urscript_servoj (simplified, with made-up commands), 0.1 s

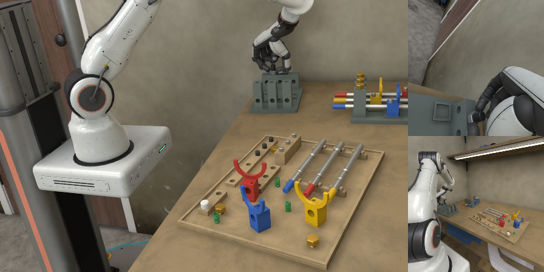R joints -42 39 73 12 92 -155, 441 520 68, 9 18 -98, -89 45 0, 14, tips 24 42 154, 24 92 157, 9 62 105, -14 57 94, -30 56 85. Torso joints 429. Base. Camera 766 -903 541, -36 83 -42, 93 34 -13
servoj([-0.7266, 0.6875, 1.2698, 0.2124, 1.6007, -2.7085])
rq_move(230)
set_thumb([0.024, 0.042, 0.154])
set_index([0.024, 0.092, 0.157])
set_middle([0.009, 0.062, 0.105])
set_ring([-0.014, 0.057, 0.094])
set_little([-0.030, 0.056, 0.085])
set_torso([0.429])
set_base([0.000, 0.000, 0.0000])

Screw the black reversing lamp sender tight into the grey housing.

servoj([-0.7266, 0.6813, 1.2830, 0.2200, 1.5884, -2.7008])
rq_move(242)
set_thumb([0.024, 0.046, 0.154])
set_index([0.025, 0.086, 0.156])
set_middle([0.008, 0.062, 0.105])
